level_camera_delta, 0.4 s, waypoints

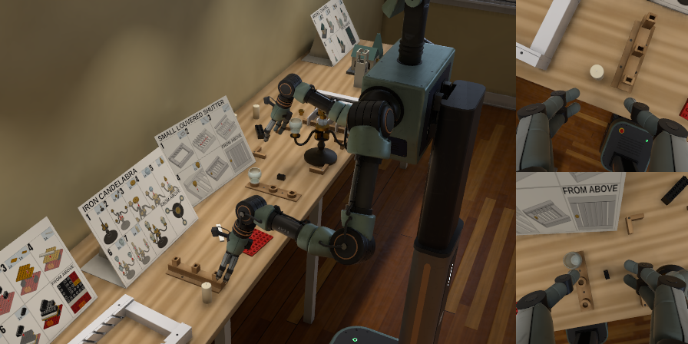R 60 1223 2183, -25 95 18, 58 0 82, 63, tips 0 -41 146, 12 39 147, -12 39 147. L -94 1296 1490, -34 94 2, 17 4 99, 63, tips 0 41 145, 12 -39 147, -12 -39 146. Base. Camera 1424, 0 54 84, 100 0 0

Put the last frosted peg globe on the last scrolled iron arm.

R433603438503484505501t500500500i500500500m500500500 L499501500500500500500t500500500i500501500m500500500 B500500500
